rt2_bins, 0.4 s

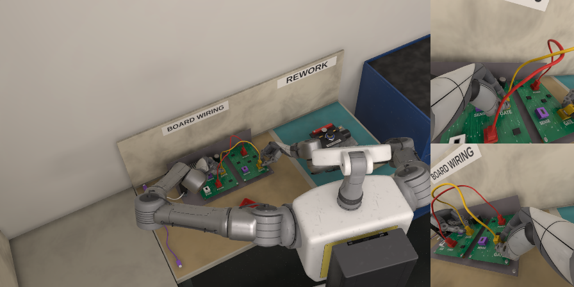R 616 102 44, -15 80 -58, 98 19 1, 2, tips 17 38 133, 17 63 135, 7 49 68, -12 47 60. L 633 285 51, 17 -67 -73, -97 -24 0, 3, tips 16 -36 134, 17 -62 136, 7 -49 67, -12 -47 60. Base. Camera -628 442 1690, 65 -8 -76, -23 -97 -10

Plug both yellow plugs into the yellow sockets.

0 128 127 129 128 128 128 255 128 128 128 128 128 128 128 128 128 128 128 128 128 128 128 128 128 128 255 128 128 128 128 128 128 128 128 128 128 128 128 128 128 128
